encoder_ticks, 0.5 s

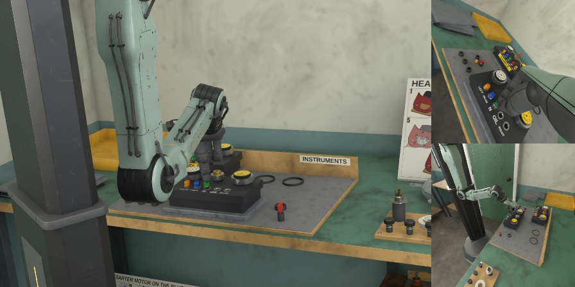R joints -36 -8 117 17 -76 -27, 375 306 119, 0 0 -100, 44 90 0, 0, tips 19 47 149, 22 64 151, 8 53 90, -13 48 80. Torso joints 815. Base. Camera -476 -1279 747, 47 83 -29, 85 -51 -9
1639,1961,3378,2238,1182,1742,0,19,47,149,22,64,151,8,53,90,-13,48,80,815,0,0,2048

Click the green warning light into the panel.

1639,1955,3347,2241,1217,1731,1,20,61,145,24,48,146,8,52,83,-13,48,75,815,0,0,2048
